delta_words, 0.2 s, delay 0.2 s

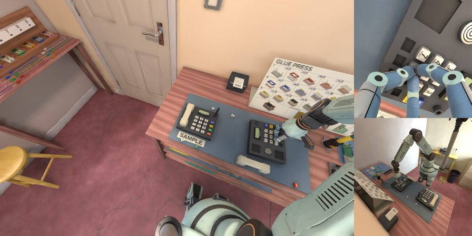R 534 637 237, 0 100 0, -94 0 34, 6, tips 0 -7 147, 12 8 148, -9 5 147. Base. Camera 1508, 0 88 48, 100 0 0

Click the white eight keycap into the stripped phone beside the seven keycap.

R left 49 up 8 cw 3 open 28t500482500i509505499m487507499 B500500500
